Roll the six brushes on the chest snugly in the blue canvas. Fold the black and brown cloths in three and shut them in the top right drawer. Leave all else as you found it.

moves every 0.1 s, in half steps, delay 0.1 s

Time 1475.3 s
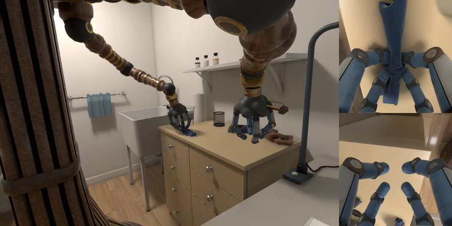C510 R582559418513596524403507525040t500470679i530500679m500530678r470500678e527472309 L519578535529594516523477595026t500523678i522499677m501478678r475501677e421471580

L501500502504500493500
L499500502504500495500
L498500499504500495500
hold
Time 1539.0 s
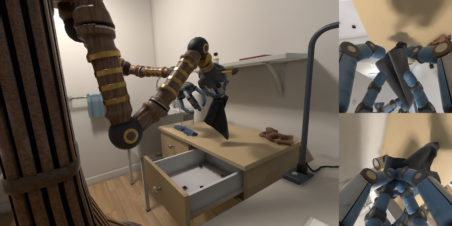C510 R562522464544570556414550505005t500489680i510499680m498513681r489502683e460538383 L539540501542579455538529588059t500539678i539500679m500461679r461500678e419468582

R502546492495502503500 L498504508509498505500i501500500
R503546490497502503500 L499506504509498505500
R503548488497504503500 L499506502510498507500
R506546487497504503500 L499506502510498507500
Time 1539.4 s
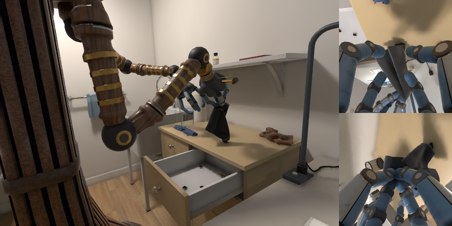C510 R563533463544573553413548505005t500489680i510499680m498513681r489502683e456538381 L539542503540583461536525590060t500539679i540500679m500460679r460500679e422465582

R506544485495502503500 L501504502509498505500
R507542483 L502506501511498505500
R505540483498502501500 L502506499511498505500
R506538479498504501500 L503508497509498505500
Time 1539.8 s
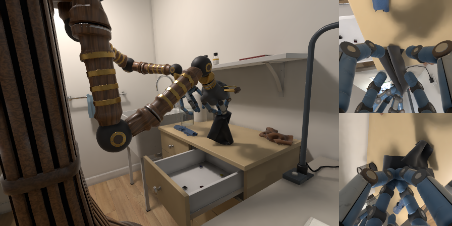C510 R564543460543575551412547505005t500489680i510499680m498513681r489502683e452538380 L539544503537587468534520592060t500539679i540500679m500460679r460500679e427462581

R508538473497502503500 L506508495508498507500
R509536469497502503500 L506510493510498507500
R512534466 L509510492511500505500
R513534462498502501500 L509510490509500505500
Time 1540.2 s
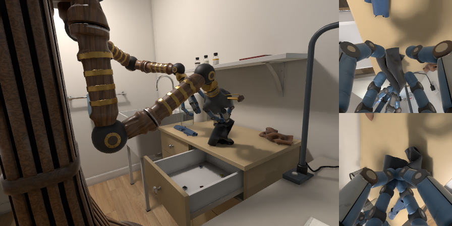C510 R567551454542577548411546506005t500489680i510499680m498513681r489502683e450538379 L541546503533591474532515594060t500539679i540500679m500460679r460500679e434460579

R511532462498502501500 L510512488508498507500
R513530462498502501500 L512514487508498507500
R513528462497502503500 L515514486510498507500
R513526462497502503500 L515516484510498507500e547494476
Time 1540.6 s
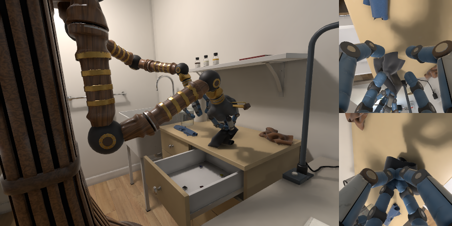C510 R570558446541578546410544506005t500489680i510499680m498513681r489502683e448538378 L544550501528594481530510595060t500539679i540500679m500460679r460500679e443459575

R515524463498502501500 L516516482509498505500e547494474
R513522462 L518516482509498505500
R513520462498500501500 L518516480509498505500
R513520462 L518516480509498505500
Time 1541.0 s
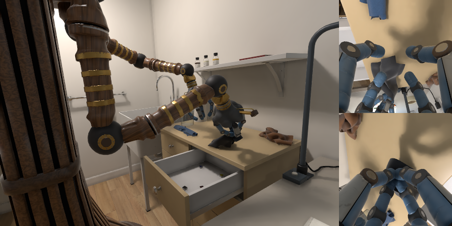C510 R573564437541580545410543506005t500489680i510499680m498513681r489502683e449538378 L548554497524596487528505596060t500539679i540500679m500460679r460500679e452459569

R512516466 L516516480509500505500
R511514468 L516514482507500504500
R511512470498500501500 L516514482507498504500
R510510472 L513512483507498504500
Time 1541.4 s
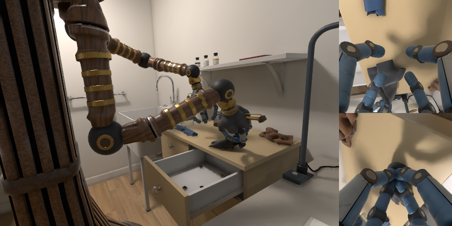C510 R576567430540580544410542505005t500489680i510499680m498513681r489502683e449538378 L552558494520598493527501596060t500539679i540500679m500460679r460500679e460459563

R510508474 L511510484505498504500
R507506477 L510508486504500501500
R506504481 L510508488504500501500
R505504485 L507508490504500501500
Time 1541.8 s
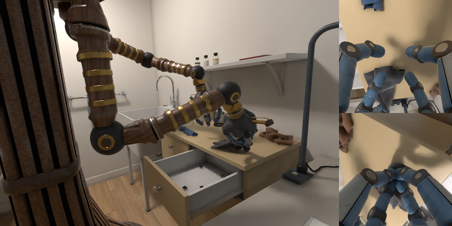C510 R579569425540581544409542505005t500489680i510499680m498513681r489502683e450538377 L554560491518598496527498596060t500539679i540500679m500460679r460500679e466460558

R503504488499502502500 L505506491504500501500
R500500492
hold
hold
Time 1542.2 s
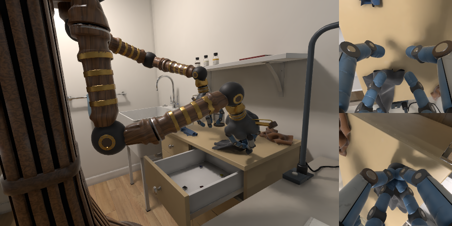C510 R579570423539581543409541506005t500489680i510499680m498513681r489502683e451538377 L555561489517598498527497596060t500539679i540500679m500460679r460500679e467460556

R498498501
hold
hold
R498498501
R497498503
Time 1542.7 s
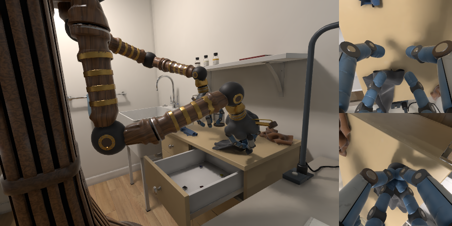C510 R579570424539581543409541506005t500489680i510499680m498513681r489502683e451538377 L555561490518598498527497596060t500539679i540500679m500460679r460500679e467460556

hold
hold
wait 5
R499500504498500501500
R500504508497502503500
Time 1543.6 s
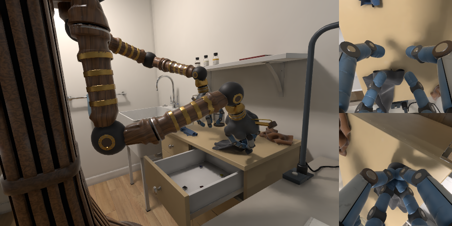C510 R579570424539581543409541505005t500489680i510499680m498513681r489502683e451538378 L555561490518598498527497596060t500539679i540500679m500460679r460500679e467460556

R500508515494506507500
R501510519491508508500
R500512523491510510500
R500514521491510510500
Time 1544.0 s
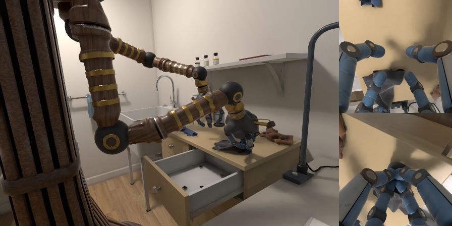C510 R580572427537585537407537508005t500489680i510499680m498513681r489502683e455538379 L555561490518598498527497596060t500539679i540500679m500460679r460500679e467460556

R500512521491510510500
R500512523491508510500
R500512521491508508500
R501512519491508508500
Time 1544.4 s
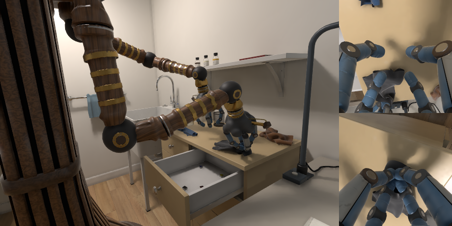C510 R580576432533590529406530512005t500489680i510499680m498513681r489502683e461538380 L555561490518598498527497596060t500539679i540500679m500460679r460500679e467460556

R499508516492508506500
R501504511494506505500
hold
R498500501 L498498499
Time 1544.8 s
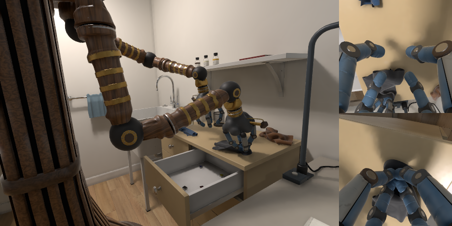C510 R580578434530593523405527516005t500489680i510499680m498513681r489502683e464537382 L555561490518598498527497596060t500539679i540500679m500460679r460500679e467460556

hold
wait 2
Rt500508494i489501492m502486491r517498489
Rt500495498i504501497m502501496r498498496
Rt500486500i515501499m502512498r483498499
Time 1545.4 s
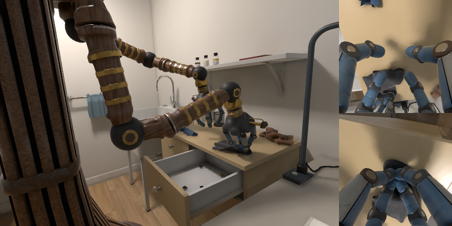C510 R580578435530593523405527516005t500488680i510499679m498513680r489502683e464537382 L555561490518598498527497596060t500539679i540500679m500460679r460500679e467460556

Rt500485500i516502500m502514499r484498496
Ri514501502m501513501r485499498
Rt500497499i506500501m500506501r494499498
Rr499500501
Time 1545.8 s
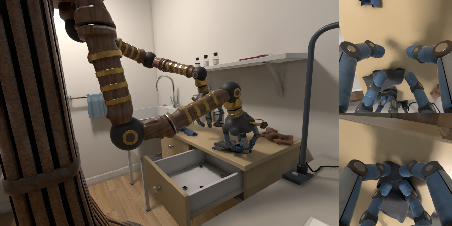C510 R580578435530593523405527516033t500473679i526500678m500525678r474500678e464537382 L555561490518598498527497596060t500539679i540500679m500460679r460500679e467460556

Rt500501500
Ri499500500r501500500
hold
hold
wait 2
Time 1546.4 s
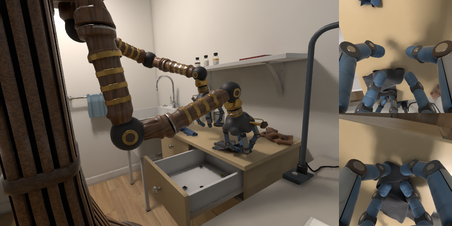C510 R580578435530593523405527516033t500474679i526500679m500526679r475500678e464537382 L555561490518598498527497596060t500539679i540500679m500460679r460500679e467460556

R498492499499502502500t500494500i506500500m500506500r494500500
R497486497497504503500t500488500i512500500m500511500r488500500
R497480495496506505500t500487500i513500500m500513500r487500500
R498476493496506507500t500492500
R500474492495506509500
